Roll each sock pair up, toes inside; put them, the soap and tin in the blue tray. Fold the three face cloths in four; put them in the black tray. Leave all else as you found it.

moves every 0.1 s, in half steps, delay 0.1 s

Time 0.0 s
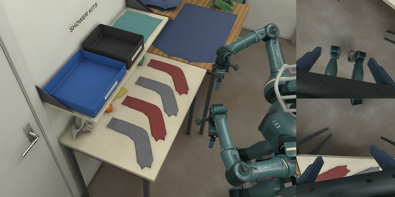C549 R602824565499600501484501401110e669762598 L581830472499600501515500599110e593788399

hold
E503490
E510465
E517436
E522418
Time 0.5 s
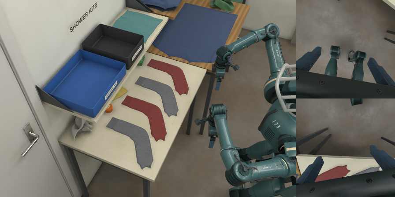C549 R602824565499600501484501401110e669762598 L581830472499600501515500599110e593788399

E521422
E515447
hold
hold
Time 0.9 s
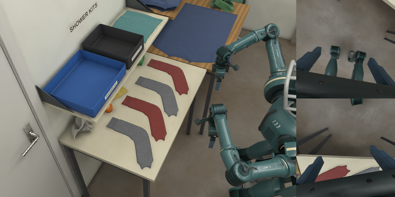C549 R602824565499600501484501401110e669762598 L581830472499600501515500599110e593788399

hold
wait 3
E500501
E505517
E514545
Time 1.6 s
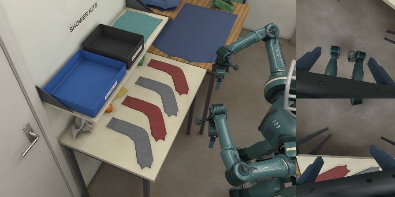C549 R602824565499600501484501401110e669762598 L581830472499600501515500599110e593788399

E526580
E535611
E542632
E543638
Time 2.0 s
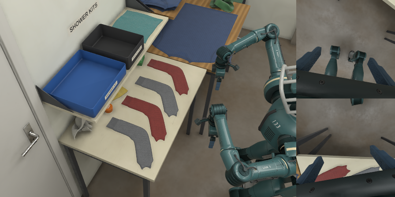C549 R602824565499600501484501401110e669762598 L581830472499600501515500599110e593788399

E541628
E533604
E522568
hold
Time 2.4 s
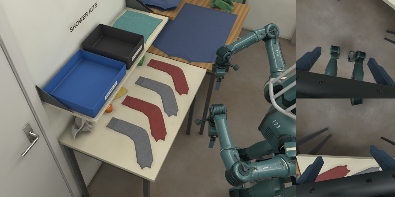C549 R602824565499600501484501401110e669762598 L581830472499600501515500599110e593788399

hold
hold
hold
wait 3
B503499498
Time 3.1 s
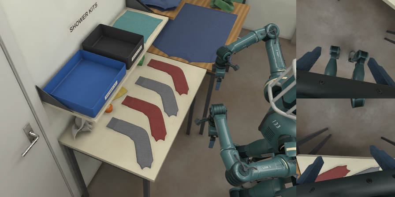C549 R602824565499600501484501401110e669762598 L581830472499600501515500599110e593788399

B512497494
B523494489
B533490484
B542487480
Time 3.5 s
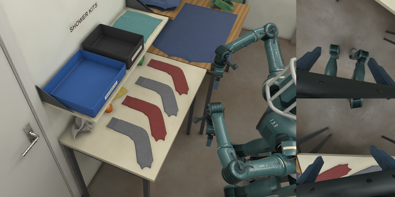C549 R599824568499600501483501402110e667762600 L577830475499600501517499599110e588788402

B550485476
B557483473
B561481470
B564480469
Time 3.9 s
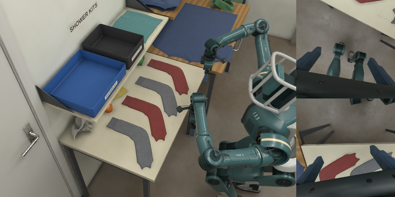C549 R586824583499600501476501403110e656762610 L558830492499600501523499597110e564788418

B565479468
B565480468
B562481470
B557482472
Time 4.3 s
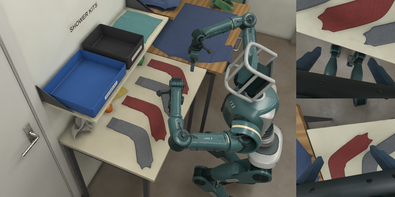C549 R571824606500600501467501406110e643762626 L534830518499600501532500595110e533788444

B551484475
B543487479
B535490483
B525493488
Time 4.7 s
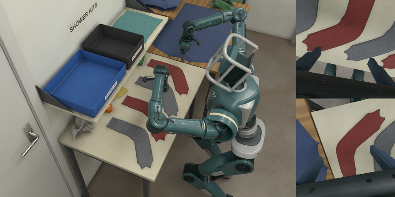C549 R560825625500600501460500408110e634762639 L517830540500600501539500592110e510788466

B514496493
hold
hold
hold
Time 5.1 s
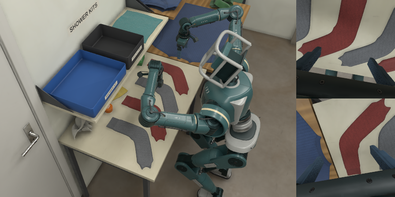C549 R557825631500600501458500409110e631762643 L511830547500600501542500591110e503788473

hold
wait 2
E500495
E500473
E500442
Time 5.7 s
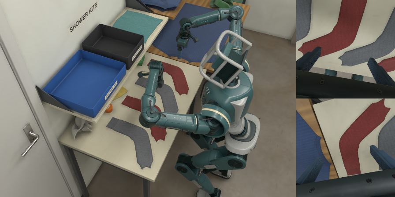C549 R557824630500600501458501409110e631762643 L512830547499600501542500591110e503788473

E500414
E500402
E500413
E500442
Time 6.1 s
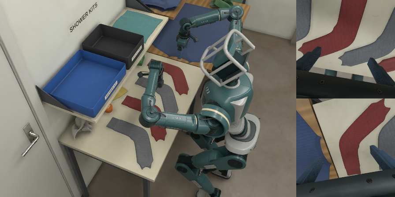C549 R557824630500600501458501409110e631762643 L512830547499600501542500591110e503788473

hold
hold
hold
hold
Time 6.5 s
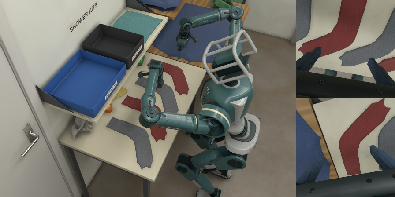C549 R557824630500600501458501409110e631762643 L512830547499600501542500591110e503788473

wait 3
R501500502
R503498505500502500500
R508496512501504502500
R513496518502506504500e520502500
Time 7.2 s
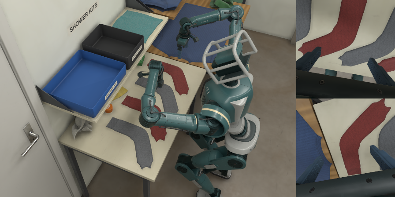C549 R557824631500600501457501410110e631763643 L512830547499600501542500591110e503788473

R515496524502510504500e526502499
R520494528502512504500e529506500
R523494531502512504500e535510499
R528496536500514504500e539512499
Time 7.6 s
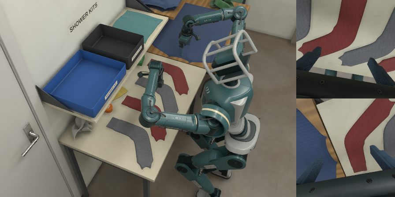C549 R561823637497600502450500413110e637764643 L512830547499600501542500591110e503788473

R530498537500516504500e542516500
R533500538500516504500e545522501
R535502537498516505500e547528502
R536506534497516508500e547532502
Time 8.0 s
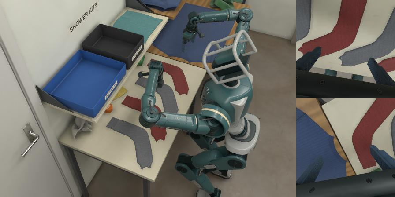C549 R568823645493600502441498419110e646767644 L512830547500600501542499591110e503788473

R534510530496516506500e546536503
R532516527494516507500e542542505
R528520522493514508500
R524524518492512506500
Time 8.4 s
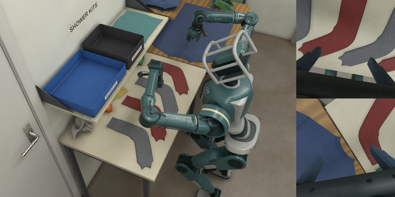C549 R574825650488599500433492426110e656776645 L512830547500600501542499591110e503788473

R517528512492508506500e523550507
R509532505492506506500e518556509
R503532496491504504500e509562514
R494532492491502504500e500560515
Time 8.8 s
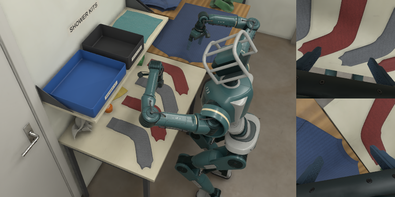C549 R578832653482598493429482432110e661787646 L512830547499600501542500591110e503788473

R485532487491498504500e492558517
R478530481493494503500e484556518
R472526478495492504500e476550520
R468522475497490504500e469542519
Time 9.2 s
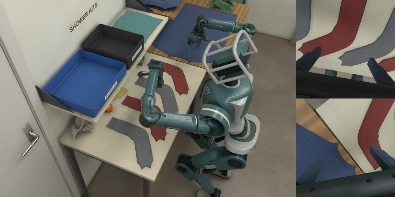C549 R575838650479597487431476432110e660799650 L512830547499600501542500591110e503788473

R465518472499488503500e462536518
R462514471501486502500e457532518
R461508469503486501500e455520517 Le502498499
R461504469506486499500e453512517
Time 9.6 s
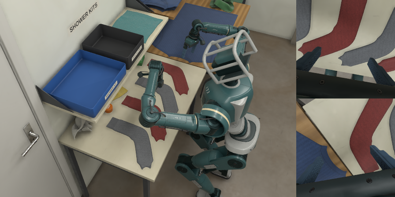C549 R567842644479597485438475426110e652808653 L512830547499600501542500591110e503787473

R460500470509484500500e446504516
R463496473511484499500e449496515
R469496477513486499500e456490510 Le500502500
R473492480513488499500e456488510
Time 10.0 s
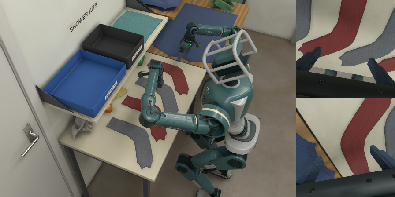C549 R559842638481598489446481418110e642809656 L512830547499600501542500591110e503787473

R475492483513488499500e460484505 Le500500500
R477492484513490499500e469482504
R481490487513492499500e470482503
R485490492513492499500e474482501
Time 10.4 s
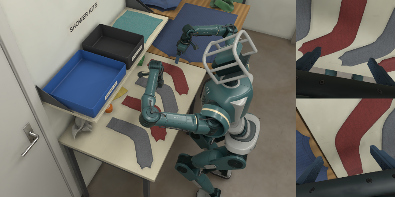C549 R554841635483598496452488413110e633806658 L512830547499600501542500591110e503787473

R488492493513492499500e478484501
R489492494511494499500e482480500
R492494497509496500500
R495494498506498499500
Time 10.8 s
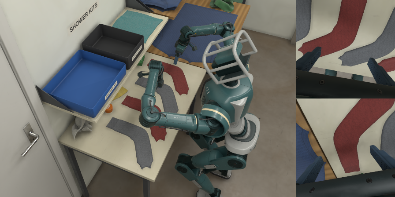C549 R551839633484599504457497410110e628802658 L512830547499600501542500591110e503787473

R497496499504498498500
hold
hold
R494504501500500500460 L510504511500508500460
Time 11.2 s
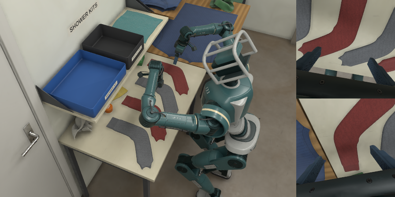C549 R551838633485599507458500409110e626801658 L512830547499600501542500591110e503787473

R490510502500500500460 L521510526500516500460
R487516506499500498460 L533518542500524500460
R485518509498500496460 L540520552500530500460
R482520508498500496463 L545522559500534500462
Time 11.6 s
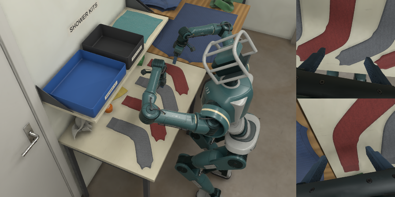C549 R549840633485599507458500409087e625801658 L517833553499600501553500585087e503788478

R482520508 L545522559500534500500
R480520509499500498500 L545524559500534500500
R480520509498500496500 L545524559500534500500
R481520507498500496500 L544524557500534500500
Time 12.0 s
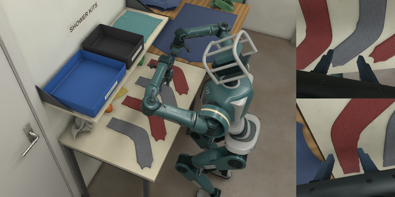C549 R544844635488599506458500409054e621802658 L526837566500600500573500568054e504790493

R481520507498500496500e487498500 L544522557500534500500
R480522509 L547522558500534500500
R478522510498500496500 L546526560502532499500
R473524513 L547530562501532497500
